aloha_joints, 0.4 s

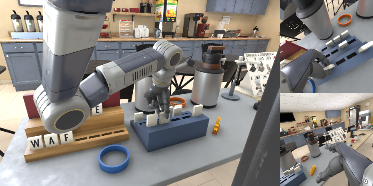R joints 29 -22 46 125 87 -87 -16, 299 -305 1049, 52 62 -58, 85 -45 28, 96, tips 15 -12 123, 21 106 124, 4 106 125, -13 107 122, -28 104 102. L joints 52 23 -92 106 6 -94 79, 393 93 872, -19 -27 -95, -81 -50 30, 10, tips 15 -32 126, 24 -57 126, 7 -57 126, -10 -40 66, -21 -39 60. Torso joints 666. Base. Camera -141 107 1173, 91 14 -39, 16 -99 2
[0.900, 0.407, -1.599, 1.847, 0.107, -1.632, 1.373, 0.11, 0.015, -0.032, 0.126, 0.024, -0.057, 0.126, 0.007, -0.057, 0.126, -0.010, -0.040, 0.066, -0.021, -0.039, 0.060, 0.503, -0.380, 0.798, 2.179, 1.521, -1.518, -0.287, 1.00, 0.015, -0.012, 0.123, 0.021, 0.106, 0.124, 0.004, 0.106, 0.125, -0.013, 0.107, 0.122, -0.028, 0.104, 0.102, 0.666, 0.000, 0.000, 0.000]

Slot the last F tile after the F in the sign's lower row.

[0.868, 0.430, -1.569, 1.874, 0.133, -1.671, 1.384, 0.00, 0.016, -0.046, 0.121, 0.023, -0.052, 0.123, 0.006, -0.053, 0.124, -0.010, -0.040, 0.062, -0.020, -0.039, 0.057, 0.503, -0.381, 0.797, 2.178, 1.521, -1.518, -0.288, 1.00, 0.015, -0.012, 0.123, 0.021, 0.106, 0.124, 0.004, 0.106, 0.125, -0.013, 0.107, 0.122, -0.028, 0.104, 0.102, 0.666, 0.000, 0.000, 0.000]
